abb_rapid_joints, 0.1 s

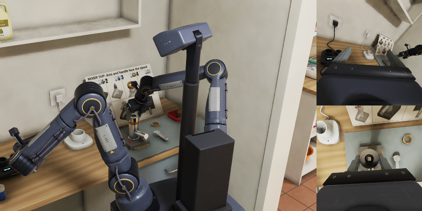R joints 3 35 41 97 117 -54 53, 535 -50 972, 45 8 -89, 18 -98 0, 56. L joints 67 0 -9 115 78 90 69, 334 448 1091, 93 -36 -7, -31 -86 40, 110. Torso joints 456. Base. Camera -1034 662 1843, 80 -43 -42, -46 -89 4
T_ROB_R: MoveAbsJ [3.4,35.0,40.7,97.4,117.3,-54.1,52.6], vmax, fine, tool0;
T_ROB_R: g_MoveTo 55.6;
T_ROB_L: MoveAbsJ [67.3,-0.4,-9.0,115.3,77.9,89.9,69.1], vmax, fine, tool0;
T_ROB_L: g_MoveTo 110.0;
Set_torso [455.8];
Set_base [0.0,0.0,0.0];

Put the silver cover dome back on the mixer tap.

T_ROB_R: MoveAbsJ [3.3,35.7,40.1,97.9,116.4,-53.1,53.4], vmax, fine, tool0;
T_ROB_R: g_MoveTo 45.7;
T_ROB_L: MoveAbsJ [67.3,-0.4,-8.9,115.3,77.9,89.8,69.2], vmax, fine, tool0;
Set_base [0.0,-0.1,0.0];
